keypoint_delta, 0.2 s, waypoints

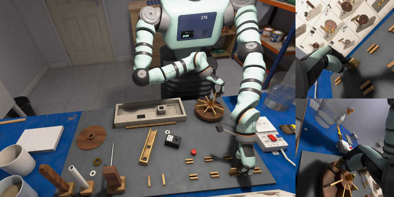R 314 547 631, 9 98 -16, 76 -17 -63, 0, tips 13 34 104, 18 46 105, 3 46 105. L 294 604 273, 0 100 0, -7 0 100, 0, tips 13 -33 105, 18 -45 106, 4 -46 105. Base. Camera 650, -5 66 75, 100 7 0

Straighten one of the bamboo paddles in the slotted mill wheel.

R489492487518502527524500521t501511496i499493497m500496497 L500500500500501499500501499t501488495i499509497m500503499 B500500500
